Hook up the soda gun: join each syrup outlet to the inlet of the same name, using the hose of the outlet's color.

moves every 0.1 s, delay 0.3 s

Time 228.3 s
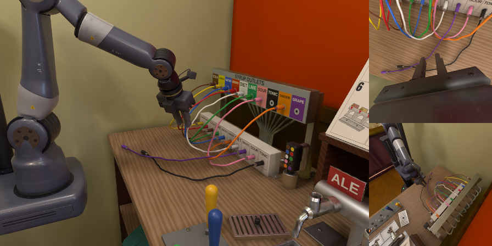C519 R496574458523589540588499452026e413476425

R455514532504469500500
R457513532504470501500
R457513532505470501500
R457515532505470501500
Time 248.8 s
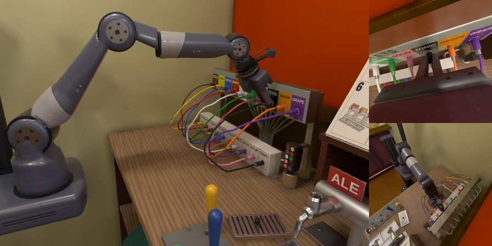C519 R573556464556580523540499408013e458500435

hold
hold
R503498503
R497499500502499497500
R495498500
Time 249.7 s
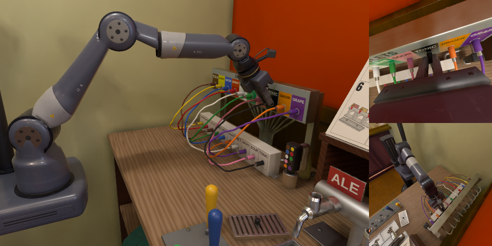C519 R573556464557578524540500408013e457498434

hold
hold
hold
R500500500
hold
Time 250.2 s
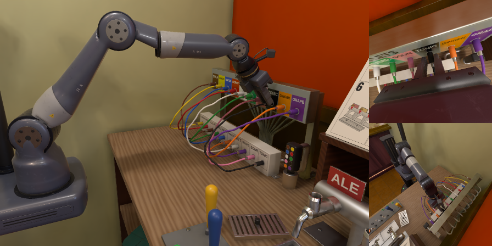C519 R573556465557578525540499409025e457498434

hold
R499499499
hold
hold
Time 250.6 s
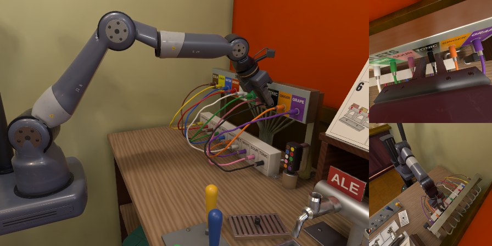C519 R573556465557578525541500409025e457498434

hold
R495492498
R489484498
R477477500500500499500
R464475504501500498500
R453477508501500497500
R449483511501500497500
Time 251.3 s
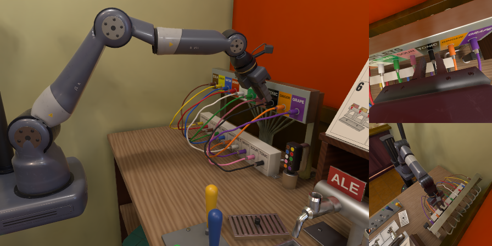C519 R568551464557578525541499409025e452494434

R447488515501500497500
R446491516502500498500
R448493516502500498500
R451494515501500497500
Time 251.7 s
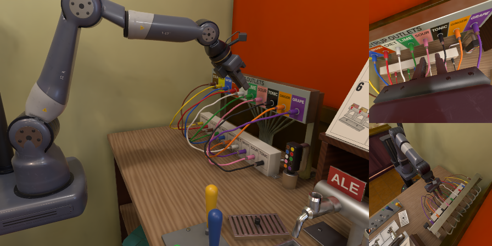C519 R547543470561575526540499409025e431481432

R456495514501500498500
R465496511501500499500
R475498507
R485498504
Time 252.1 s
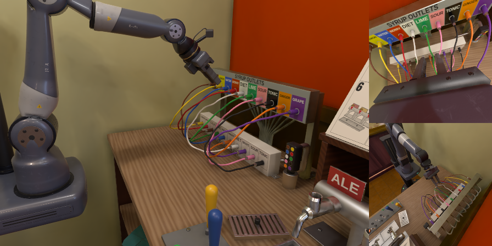C519 R525540476564571528540499408025e412476429

R493499502
hold
hold
hold
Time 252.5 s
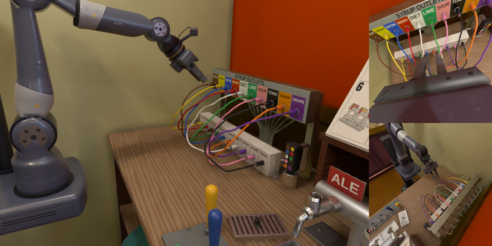C519 R518540479565571528540499408025e406475428

hold
hold
R500500500
hold
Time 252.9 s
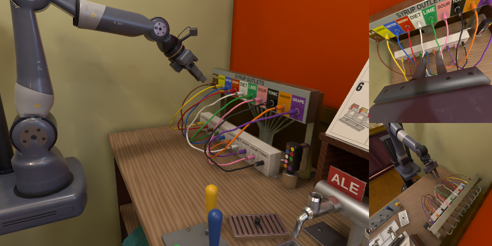C519 R518540479564571528540499408025e407475428

hold
hold
hold
hold
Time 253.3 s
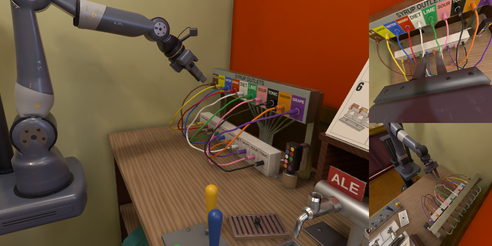C519 R518540479564571528540499408025e407475428

done
